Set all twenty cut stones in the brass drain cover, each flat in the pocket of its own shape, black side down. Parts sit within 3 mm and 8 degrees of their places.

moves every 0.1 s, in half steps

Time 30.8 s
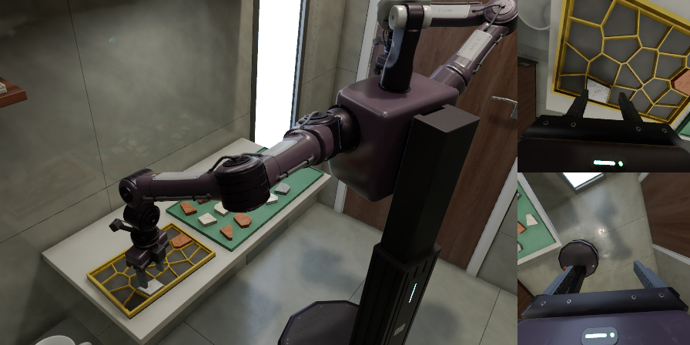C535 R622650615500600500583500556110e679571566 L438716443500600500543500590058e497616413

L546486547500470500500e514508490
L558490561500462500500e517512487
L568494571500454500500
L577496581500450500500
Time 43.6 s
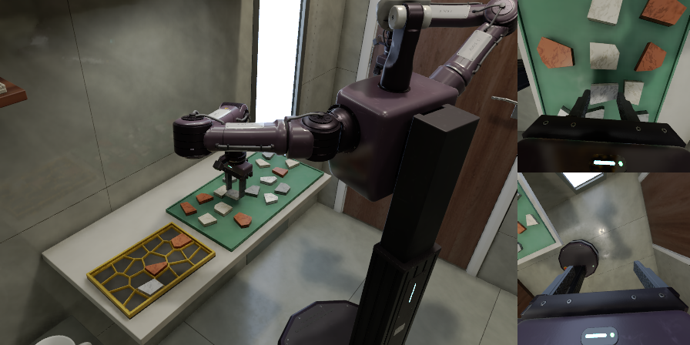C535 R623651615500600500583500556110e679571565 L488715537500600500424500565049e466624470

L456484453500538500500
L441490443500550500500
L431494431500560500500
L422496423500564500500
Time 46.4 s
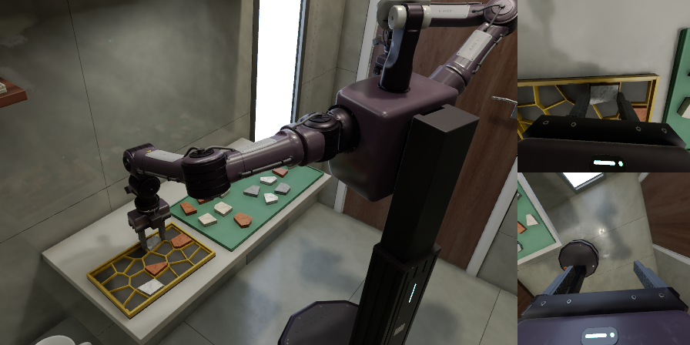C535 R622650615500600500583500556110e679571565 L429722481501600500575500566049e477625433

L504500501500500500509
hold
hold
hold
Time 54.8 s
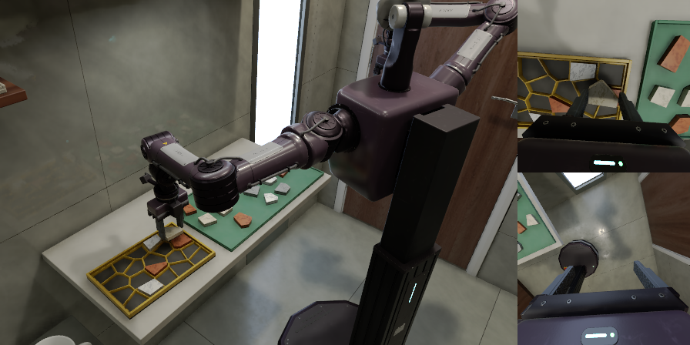C535 R622651615500600500583500556110e679570565 L441714482501600500571500570055e482627426

L456508415500552502500e521492473
L464506430500544500500e513494486
L473508446500534500500
L482506462500522502500
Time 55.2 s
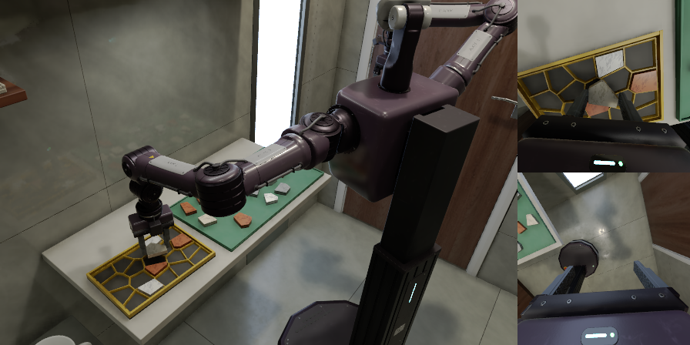C535 R622650615500600500583500556110e679571565 L433716467501600500589499547055e486626422

L492504478500514502500
L497500491
L501498496500502500500
hold
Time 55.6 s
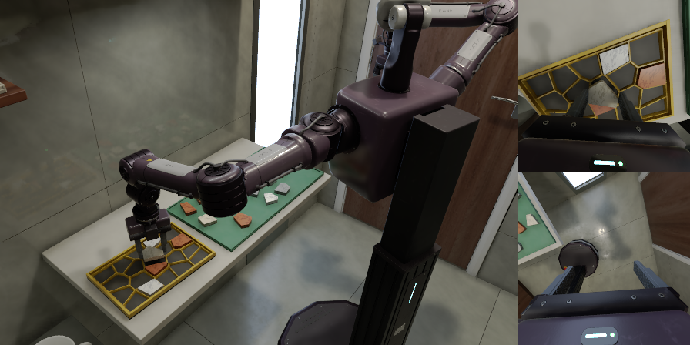C535 R622651615500600500583500556110e679571565 L432717465500600500591500542055e487626421

hold
hold
hold
hold
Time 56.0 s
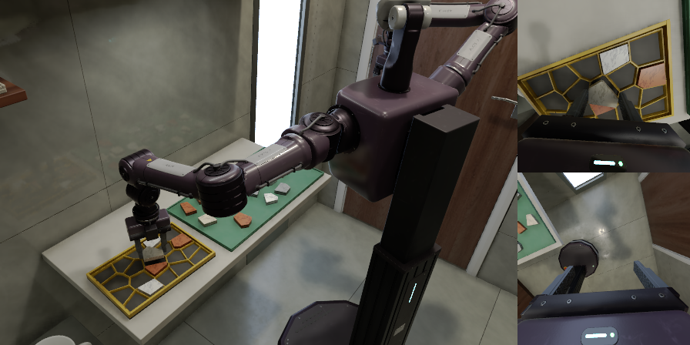C535 R622650615500600500583500556110e679571565 L432717465500600500591500542056e487626421

L506496503
hold
hold
L504498501
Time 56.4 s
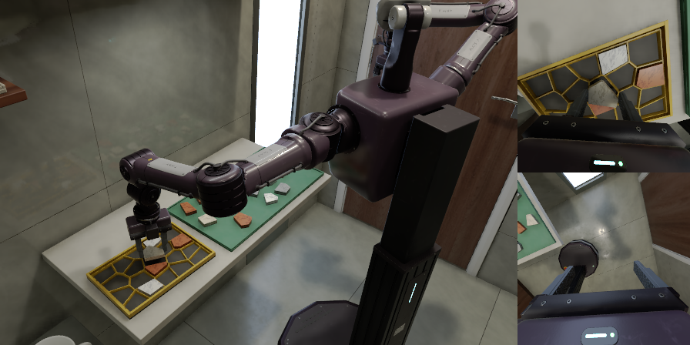C535 R622651615500600500583500556110e679571565 L433717466500600500591500542056e487626421

hold
hold
L502506498
L502518498
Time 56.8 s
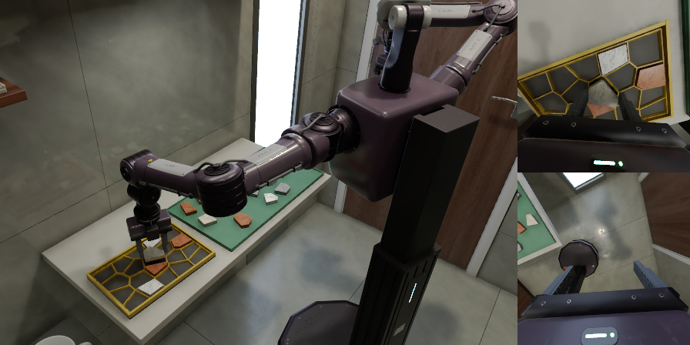C535 R622650615500600500583500556110e679571565 L433718466500600500591500542056e486626421

L502522498
L502518500
L502510500
L502504498500500500510
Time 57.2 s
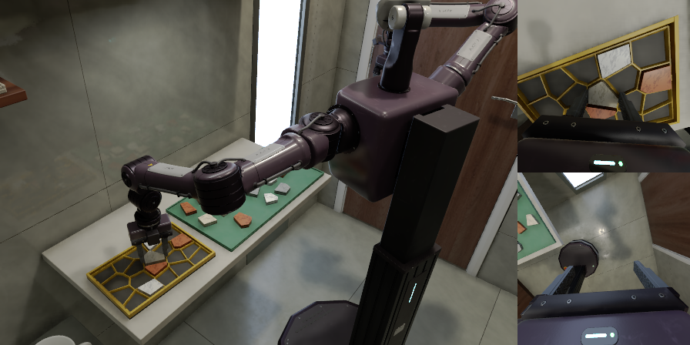C535 R622650615500600500583500556110e679571565 L433722466500600500591500542055e485626422

L504500499500500500509
hold
hold
hold
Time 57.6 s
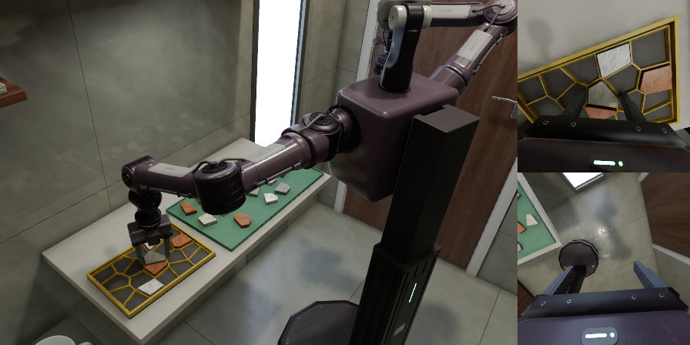C535 R622650615500600500583500556110e679571565 L433722466500600500591500542065e485626422

hold
hold
hold
L502484498
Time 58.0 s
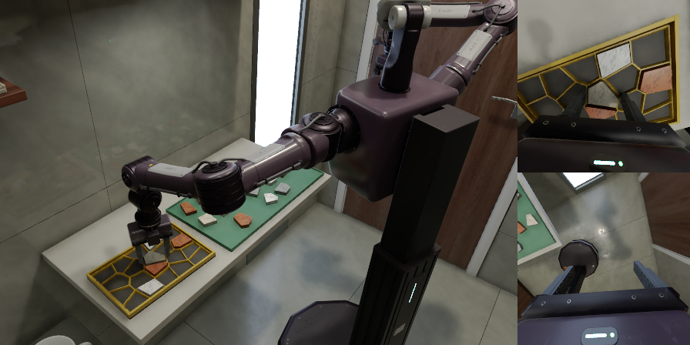C535 R622651615500600500583500556110e679571565 L433722466500600500591500542065e485626422

L504472501500500500497
L510470510500502500500
L520474522500506500500
L534478539500510502500
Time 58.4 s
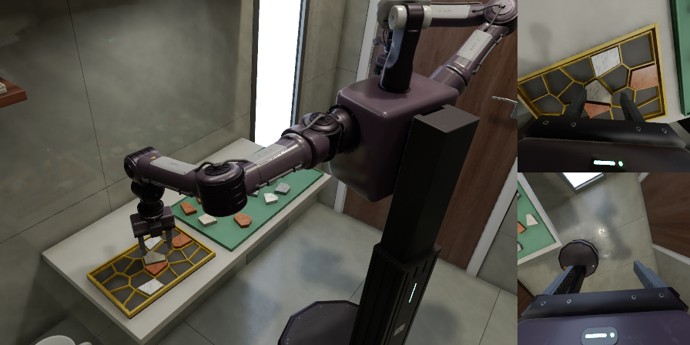C535 R622650615500600500583500556110e679571565 L436716469500600500592500540062e486626421

L547484553500514500500
L559490569500518500500
L570494584500520500500
L577496591500522500500
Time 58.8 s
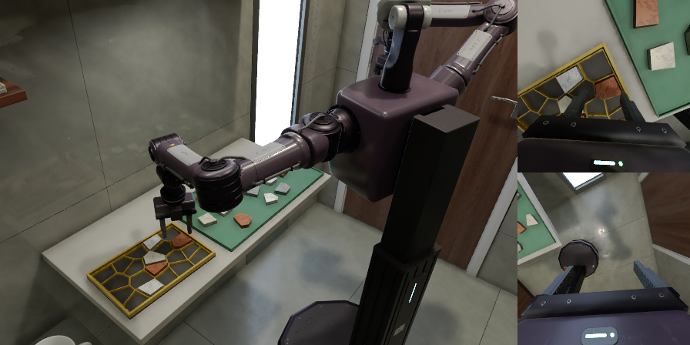C535 R622650615500600500583500556110e679571565 L449714486500600500596500526062e484625424

L581498594500522500500
L582498596500524498500
L582498596500524498500
L580498596500524500500
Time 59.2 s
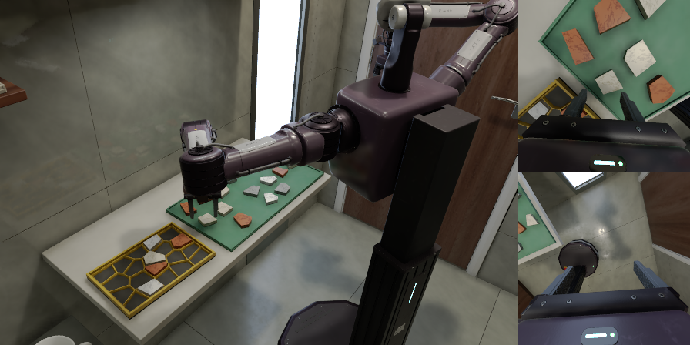C535 R622651615500600500583500556110e679571565 L467714507500600499600500509062e476625435

Re497500504 L580498596502524500500e455492591
L580498596502524500500
L580498596500522500500
L582500596500522498500
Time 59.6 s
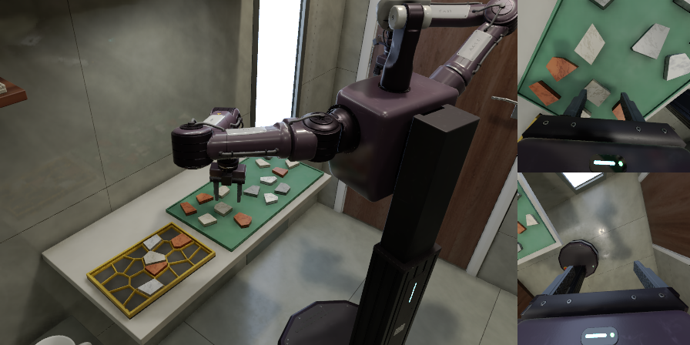C535 R622651615500600500583500556110e679571565 L484714528500600499600500491062e467623458

Re497500504 L580498596502524498500e487486628
L580498596502524500500e502472638
L579498593500524500500e512478634
L581500594500524500500e525494631
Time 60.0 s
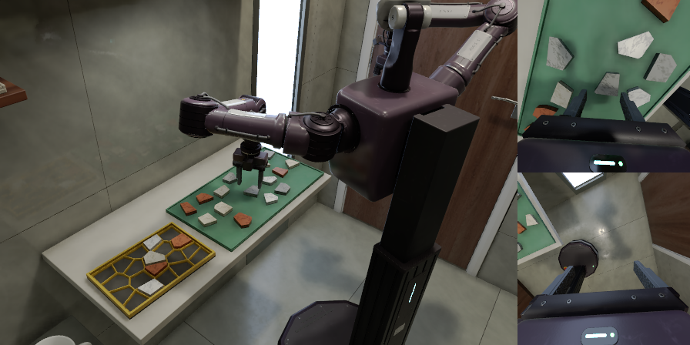C535 R623651615500600500583500556110e679571565 L502714550500600499596500473062e467619487

L580500596502524500500e535498622
L577502591502522498500e545502612
L572504584500520498500e553488603
L562506572500518500500e557486591
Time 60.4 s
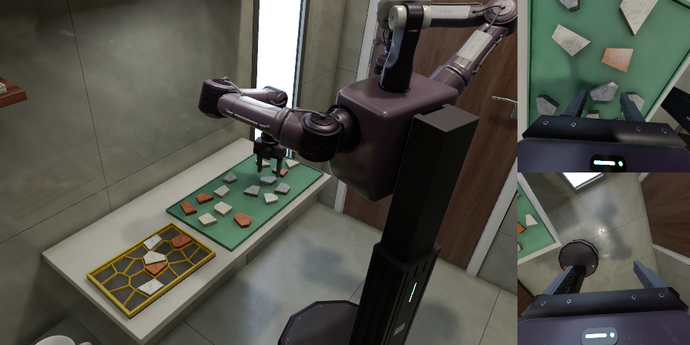C535 R623651616500600500583500556110e679571565 L519715570500600499591500457062e477618512

L552506562502516500500
L537508543502512500500
L525506529502508500500
L515502517
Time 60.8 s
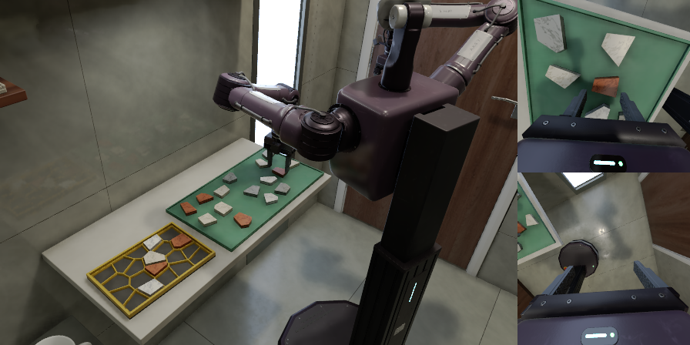C535 R623651616500600500583500556110e679571565 L526717578500600500587500451062e486618524

L507500507500502498500
hold
hold
hold
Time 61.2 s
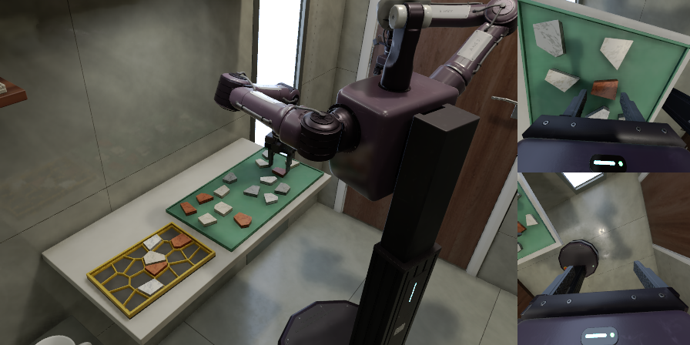C535 R623651615500600500583500556110e679571565 L527717580500600499586499450062e487619525

hold
hold
L497500495
hold
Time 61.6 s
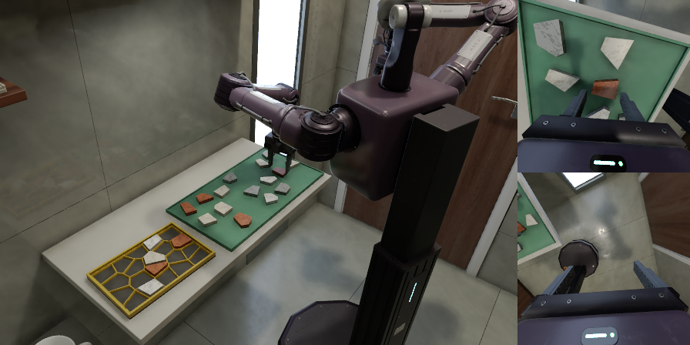C535 R623651616500600500583500556110e679571565 L527717579500600500586499450062e486619525

hold
L499498496
hold
hold
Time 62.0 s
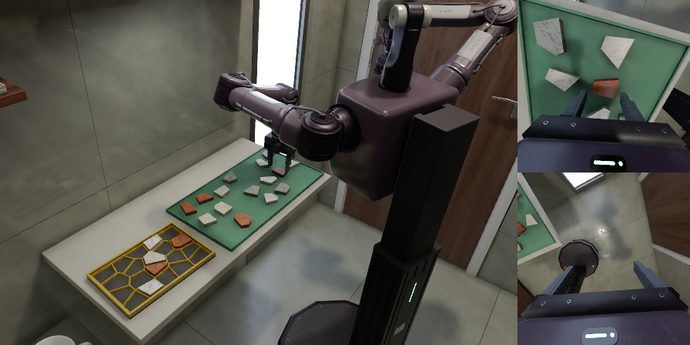C535 R623651616500600500583500556110e679571565 L526717579500600500586499450062e486619525

L500508498
L500518498
L501518496
L499512496
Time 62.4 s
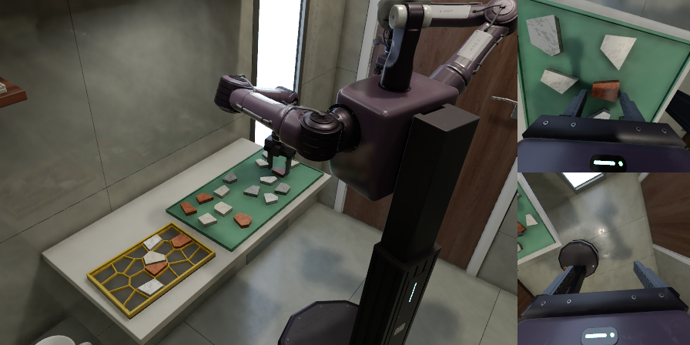C535 R623651616500600500583500556110e679571565 L527721579500600499586499450062e487620525

L498506498
L500502498502500500500
hold
L500498498500500500481
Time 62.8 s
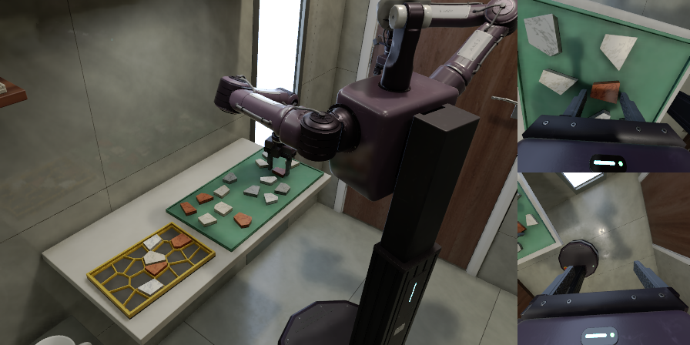C535 R623651615500600500583500556110e679571565 L527721579500600500586500450062e486621525

hold
hold
hold
hold
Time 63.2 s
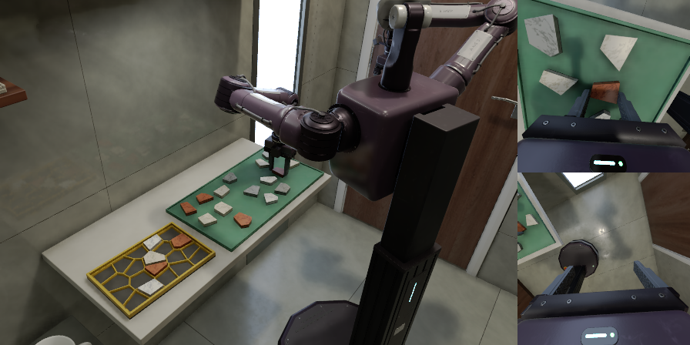C535 R623651616500600500583500556110e679571565 L527721579500600500586500450051e487621525

hold
hold
hold
L499486496
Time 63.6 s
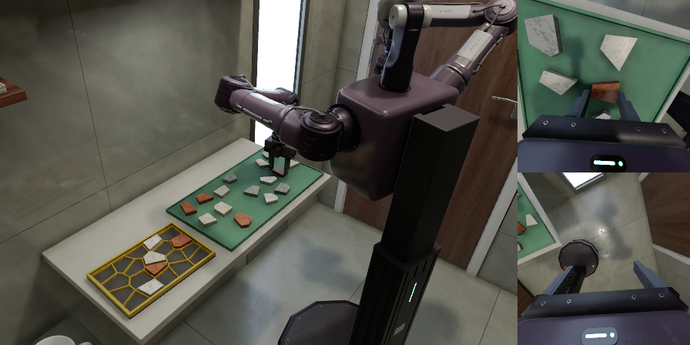C535 R623651616500600500583500556110e679571565 L527721579500600500586500450051e487621525

L499472496
L492468486502498500500
L483472471500494500500
L472476452500486500500
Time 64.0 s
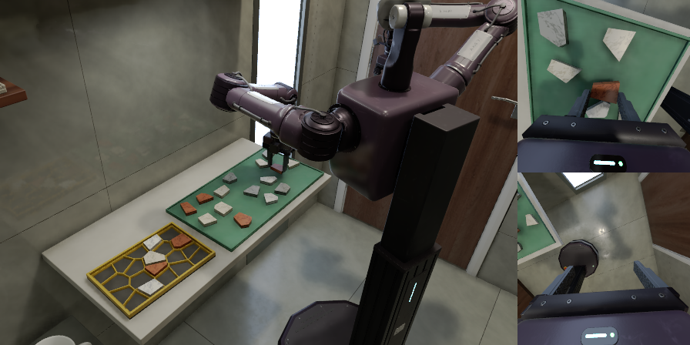C535 R623651616500600500583500556110e679571565 L524715575500600500588500453051e484618522

L461484436500482500500
L448490417500476500500
L440492404500472500500e448494405
L436496395500470500500e454494394
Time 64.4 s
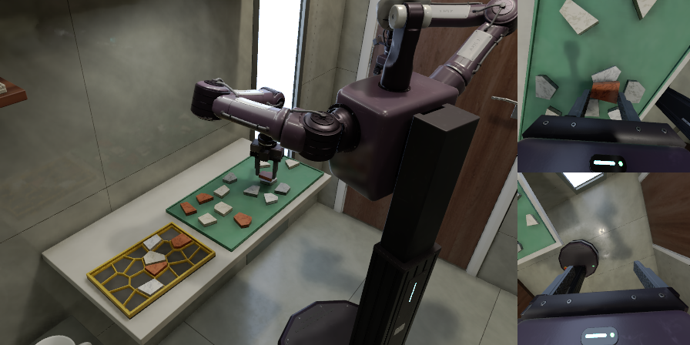C535 R623651615500600500583500556110e679571565 L512713557500600501596500470051e473616505

L433498388498468500500
L431500388498468500500
L433500388500468500500
L433500388500468500500
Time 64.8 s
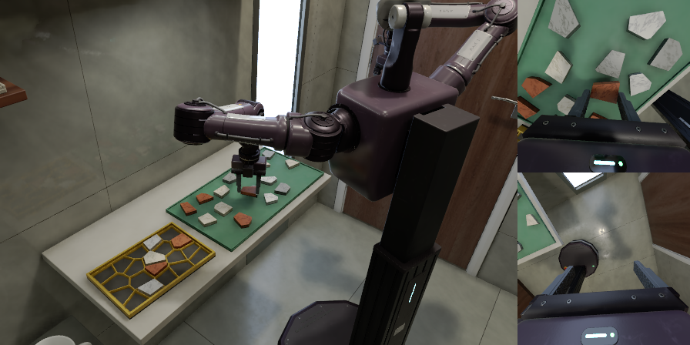C535 R622651615500600500583500556110e679571565 L497713533500600501600500495051e466618475

L431500388498468500500
L431498388498466500500
L431498388500466502500
L432500390500468502500
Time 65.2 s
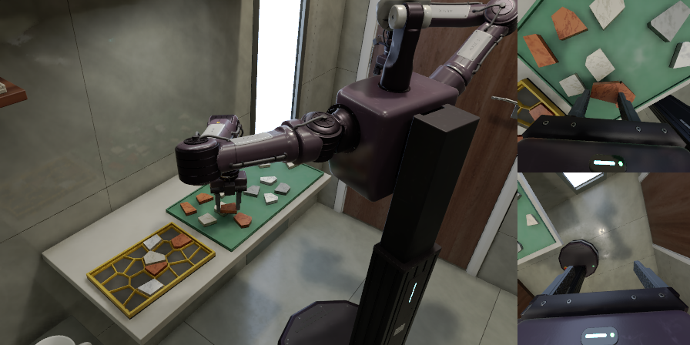C535 R622651615500600500583500556110e679571565 L481713508500600500598500520051e472623442

L434500391500468500500
L434500391498468500500
Re497500504 L432500390498466500500e566500425
Re497502504 L430500390500466502500e560474440
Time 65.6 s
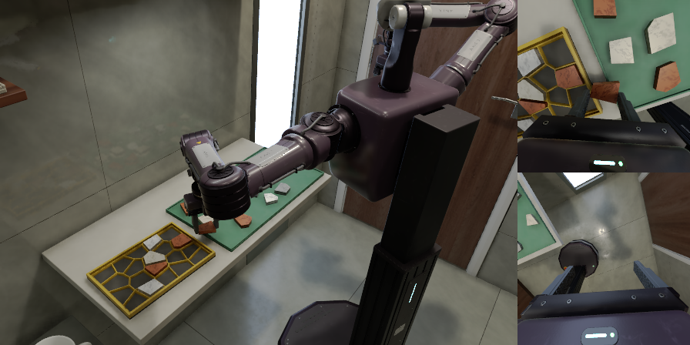C535 R622650615500600500583500556110e679571566 L466713485501600500590499544051e488627420

Re500502502 L431498388500468502500e551456454
L432496390500468502500e539452473
L432498390500468502500e532460479
L430500390500468500500e521478487
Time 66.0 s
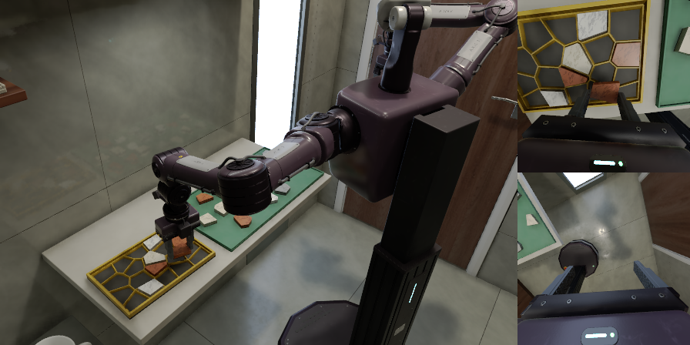C535 R622651615500600500582500557110e679571566 L453713463500600500578500562051e498617412

L432500390500468500500e511492494
L436504393498468502500e507498495
L441506400498470502500e493502505
L448508415500474502500e488500508
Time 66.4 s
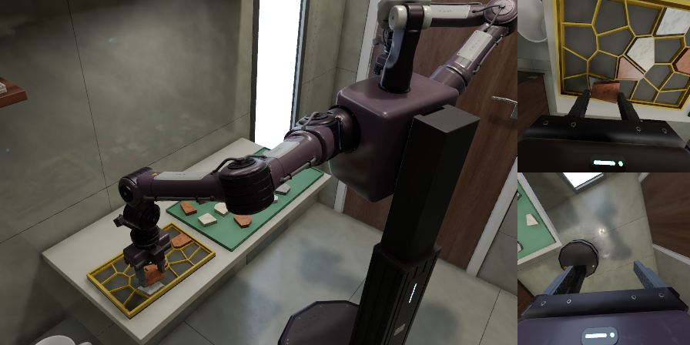C535 R622650615500600500583500556110e679571566 L436714438500600500559500581051e499616411

L458508429500478502500e484502511
L469506448500484500500e486508508
L478506464500490500500
L490504478498494502500
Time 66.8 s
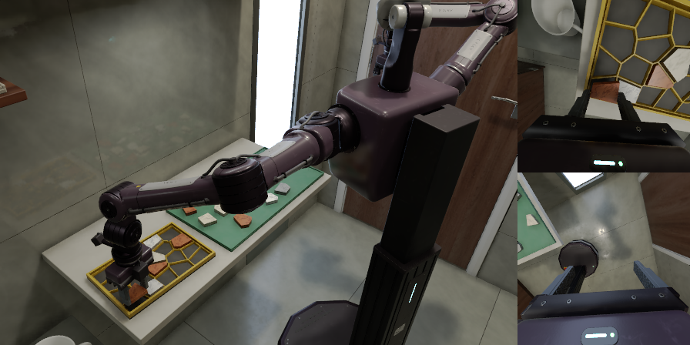C535 R622650615500600500583500556110e679571566 L429717427500600500550500586051e496617413

L498500489
L501498496
hold
hold
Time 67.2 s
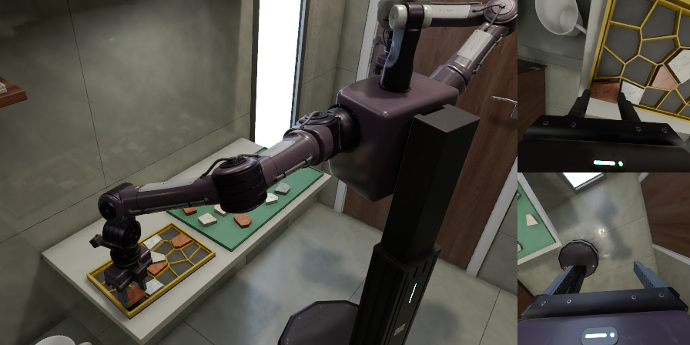C535 R622651615500600500583500556110e679571566 L429717426500600499550501587051e496617413

hold
hold
L504496501
L506496503
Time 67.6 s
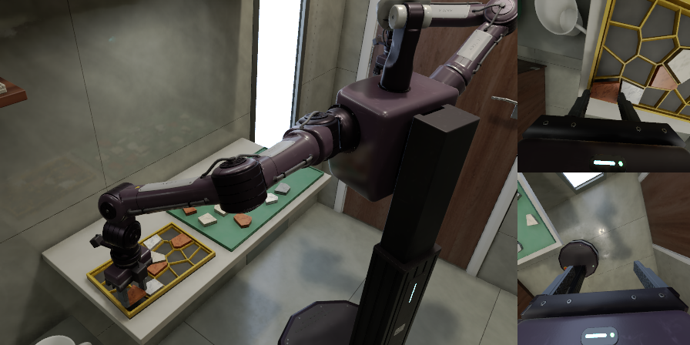C535 R622650615500600500583500556110e679571566 L429717427500600499550501587051e496617413

hold
hold
L502498498
L502498498502500500500
